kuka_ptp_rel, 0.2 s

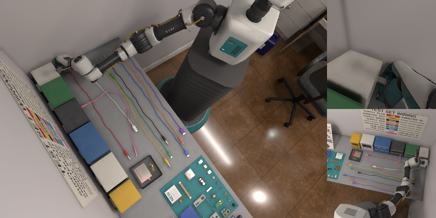R joints 26 42 45 -10 -63 116, 404 -758 30, 32 -29 -90, -50 -86 9, 8, tips 16 31 105, 18 64 108, 7 45 62, -10 43 56, -22 41 51. Torso joints 335. Base. Camera 749 -211 1118, -34 5 -94, -39 90 18

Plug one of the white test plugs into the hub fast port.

PTP_REL {A1 -0.34, A2 0.10, A3 0.47, A4 0.20, A5 -0.23, A6 0.07}
GRIP(8.4)
